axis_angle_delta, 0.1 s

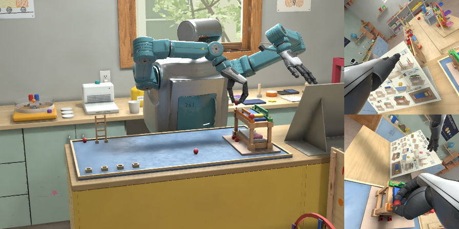R 486 20 175, 0 -5 -100, 67 74 -4, 9, tips 15 34 124, 24 59 126, 6 59 125. L 579 224 240, 0 0 -100, -97 -23 0, 30, tips 55 -104 75, 27 -143 97, 4 -153 102. Base. Camera 2159 -974 591, -89 38 -24, 39 92 -1

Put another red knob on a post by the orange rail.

right position: 0.0 0.0 -0.1; rotation: 0.99 0.13 0.00 1.6; gripper: 0.0; thumb: 0.2 1.1 -0.3; index: -0.2 -0.7 -0.3; middle: 0.0 -0.4 -0.2
left gripper: 2.9; thumb: 0.0 0.0 0.0; index: 0.0 0.0 0.1; middle: 0.0 0.0 -0.1
base: 0.0 0.0 0.0
